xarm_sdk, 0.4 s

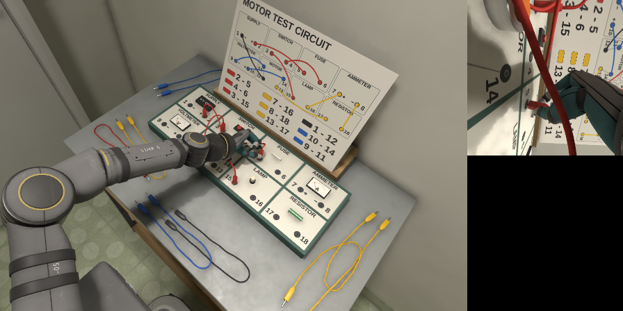R 618 134 59, 37 -65 -66, 91 39 13, 0, tips 11 31 104, 13 49 106, 6 37 53. Base. Camera 220 -93 744, 42 33 -84, 67 -74 4
arm.set_servo_cartesian([618.2, 134.2, 59.0, 169.1, 47.7, 105.0])
arm.set_gripper_position(0)
arm.move_thumb(10.9, 31.5, 104.2)
arm.move_index(13.2, 48.9, 106.1)
arm.move_middle(5.8, 37.3, 53.3)
base.move(0.0, 0.0, 0.0)

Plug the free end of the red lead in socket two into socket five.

arm.set_servo_cartesian([617.1, 134.0, 44.6, 169.5, 47.7, 105.4])
arm.set_gripper_position(2)
arm.move_thumb(17.6, 66.7, 83.5)
arm.move_index(21.4, 11.8, 82.4)
arm.move_middle(5.8, 37.4, 53.2)
base.move(0.1, 0.0, 0.0)
